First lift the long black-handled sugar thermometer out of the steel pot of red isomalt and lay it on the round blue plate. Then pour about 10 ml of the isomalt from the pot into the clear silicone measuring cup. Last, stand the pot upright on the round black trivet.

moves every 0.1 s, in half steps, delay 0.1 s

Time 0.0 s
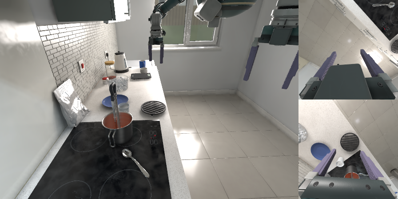C528 R508563489500600500573500432080e517493543 L579544351500600500427500569080e627484378

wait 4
R497500489497502505500
R490498476493502510500
R482498461490504515500
R475498448486506522500
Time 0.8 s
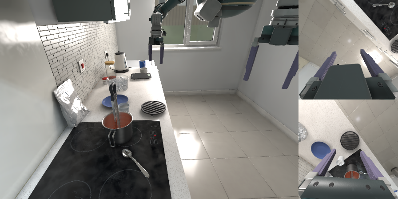C528 R506563485495600497572501431080e517496541 L579544351500600500427500569080e627484378

R473496436481508526500
R468494428479510530500
R465492425479510532500
R465492425479510532500
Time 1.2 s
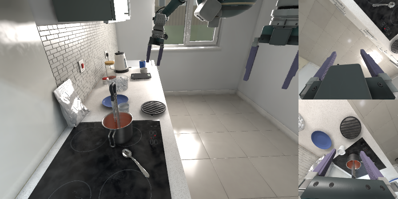C528 R501562474478597487568505427080e520503537 L579544351500600500427500569080e627484378

R467492426477508531500
R467492426476508532500
R467490426478510533500
R467490426479510532500
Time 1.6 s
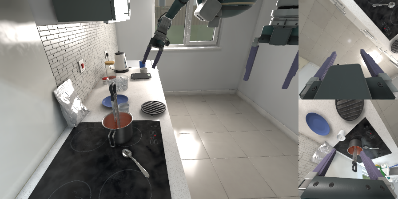C528 R494561458456586474561507421080e524512529 L579544351500600500427500569080e627484378

R468490428479510532500
R467490430479510532500
R468488428479508532500
R468488428479508532500
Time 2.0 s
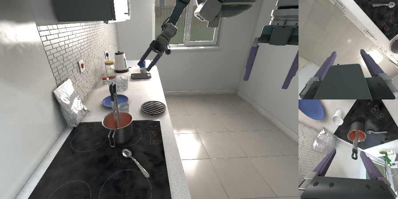C528 R487558440434566465552507415080e531521515 L579544351500600500427500569080e627484378

R470488429479510532500
R469488431479510532500e516510436
R469488431478510533500e512504431
R471490435479508532500
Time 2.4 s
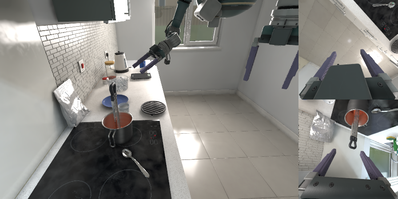C528 R480555425419543462545505411080e535523501 L579544351500600500427500569080e627484378

R476492439480506528500
R478492447483506523500
R484494462489506517500
R490496476492504511500
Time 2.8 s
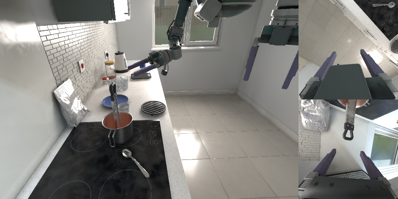C528 R476554414411523461540501408080e537522489 L579544351500600500427500569080e627484378

R494498490
hold
hold
hold
